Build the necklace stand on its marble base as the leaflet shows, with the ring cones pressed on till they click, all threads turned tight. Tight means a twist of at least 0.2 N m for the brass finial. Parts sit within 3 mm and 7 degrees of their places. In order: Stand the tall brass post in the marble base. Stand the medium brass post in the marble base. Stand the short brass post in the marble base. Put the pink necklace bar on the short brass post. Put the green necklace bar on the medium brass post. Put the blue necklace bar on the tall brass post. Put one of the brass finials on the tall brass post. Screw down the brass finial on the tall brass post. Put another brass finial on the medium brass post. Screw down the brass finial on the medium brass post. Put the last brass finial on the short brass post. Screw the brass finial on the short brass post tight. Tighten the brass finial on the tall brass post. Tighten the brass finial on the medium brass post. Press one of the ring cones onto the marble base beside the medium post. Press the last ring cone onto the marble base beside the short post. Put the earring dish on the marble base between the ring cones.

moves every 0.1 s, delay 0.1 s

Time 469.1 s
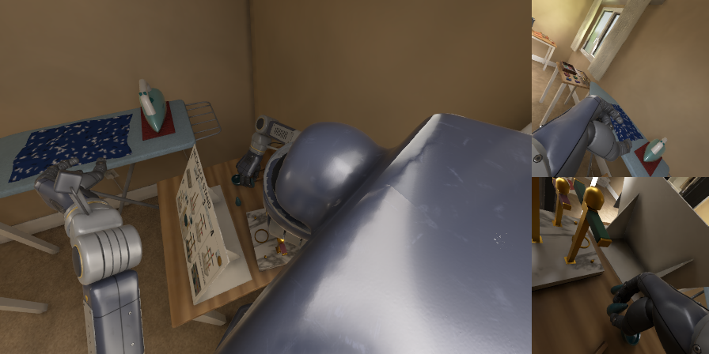C552 R486666375498600502439500421016t515529624i523560625m507559625r490543556l478542551e549594342 L409578324484523596598515513019t515477625i515429626m506457575r490459566l478461559e447626222 E440552

R500498477500482500500
R501498476500481500500e499497503
R503498475499481499500e499496503
R503498474499482499500e500497502
R504498473500482500500e502498500
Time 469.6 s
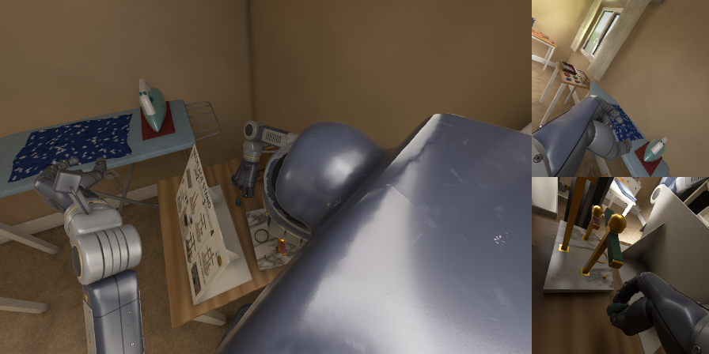C552 R487665362499600501470500405016t515529624i523560625m507559625r490543556l478542551e548593343 L409578324484523596598515513019t515477625i515429626m506457575r490459566l478461559e447626222 E440552

R506498472500482500500
R507498470499482499500
R507499470499482499500
R507501472500483499500
R505505479500487499500
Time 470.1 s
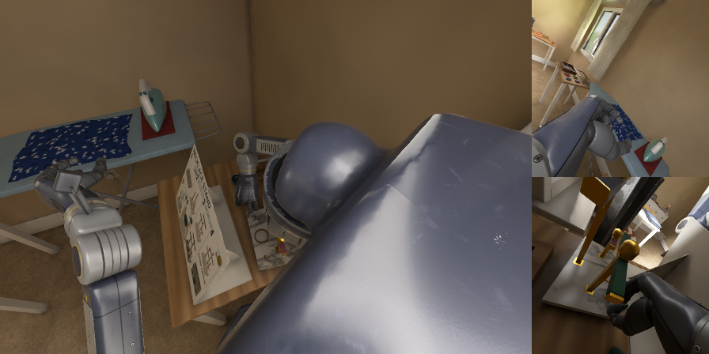C552 R490665347499600500504500400016t515529624i523560625m507559625r490543556l478542551e550593342 L409578324484523596598515513019t515477625i515429626m506457575r490459566l478461559e447626222 E440552

R503509486500492499500
R502508493
R501504497500499500500
R501501498
hold
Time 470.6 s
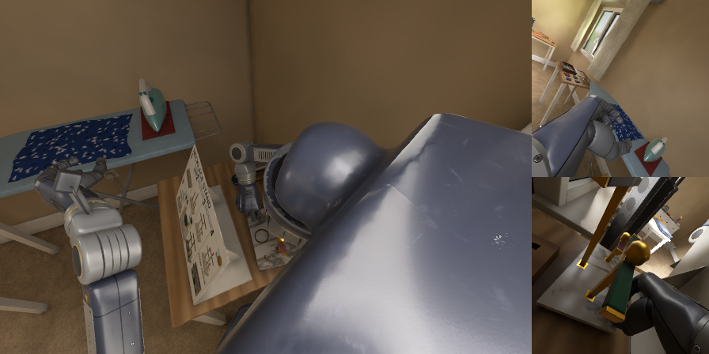C552 R491668342500600500514500401016t515529624i523560625m507559625r490543556l478542551e550594342 L409578324484523596598515513019t515477625i515429626m506457575r490459566l478461559e447626222 E440552

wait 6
R501500499
hold
hold
R500499499i500496499m499491496
R500499499500499500500
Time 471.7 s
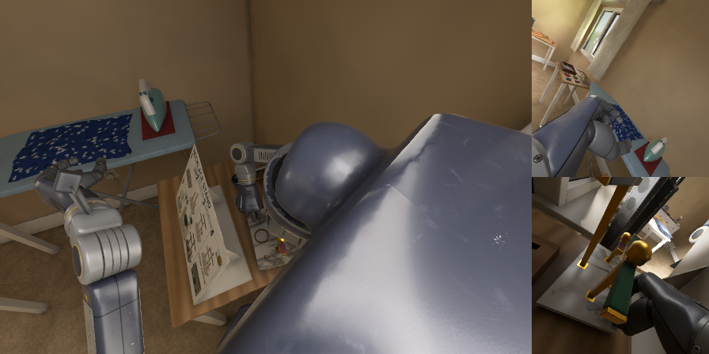C552 R491669342500600500514500401016t515529624i523560625m507559625r490543556l478542551e550594342 L409578324484523596598515513019t515477625i515429626m506457575r490459566l478461559e447626222 E440552

R500499499500495500500e495496505
R500499499500491500500e492494508
R499499500500486500500
R499499499500484500500
R499499499500486500500t501513496m499490495
